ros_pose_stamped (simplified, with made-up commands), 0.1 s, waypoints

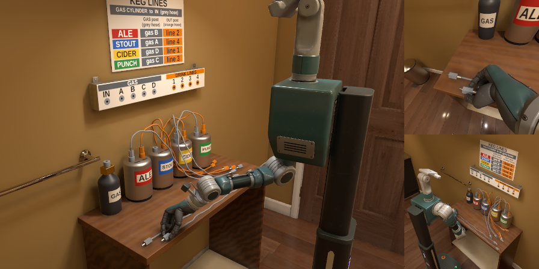R 433 164 16, -2 62 -79, 98 -15 -14, 9, tips 15 30 124, 16 64 125, 6 44 74, -10 40 66, -21 39 59. Base. Camera -152 961 727, 46 -83 -32, -87 -49 1
pose: {position: {x: 0.4333, y: 0.1642, z: 0.0159}, orientation: {x: -0.733, y: -0.597, z: -0.199, w: 0.258}}
gripper: {position: 0.0088}
thumb: {thumb_x: 0.0148, thumb_y: 0.0302, thumb_z: 0.1242}
index: {index_x: 0.0156, index_y: 0.0642, index_z: 0.1252}
middle: {middle_x: 0.0058, middle_y: 0.0438, middle_z: 0.0742}
ring: {ring_x: -0.0099, ring_y: 0.0401, ring_z: 0.0661}
little: {little_x: -0.0211, little_y: 0.0394, little_z: 0.0592}
base: {forward: 0.0000, left: 0.0000, turn_left: 0.000}

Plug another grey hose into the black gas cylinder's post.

pose: {position: {x: 0.4300, y: 0.1641, z: 0.0105}, orientation: {x: -0.732, y: -0.602, z: -0.188, w: 0.257}}
gripper: {position: 0.0053}
thumb: {thumb_x: 0.0144, thumb_y: 0.0324, thumb_z: 0.1242}
index: {index_x: 0.0148, index_y: 0.0629, index_z: 0.1251}
middle: {middle_x: 0.0066, middle_y: 0.0433, middle_z: 0.0736}
ring: {ring_x: -0.0100, ring_y: 0.0410, ring_z: 0.0662}
little: {little_x: -0.0209, little_y: 0.0393, little_z: 0.0576}
base: {forward: -0.0007, left: 0.0007, turn_left: 0.000}
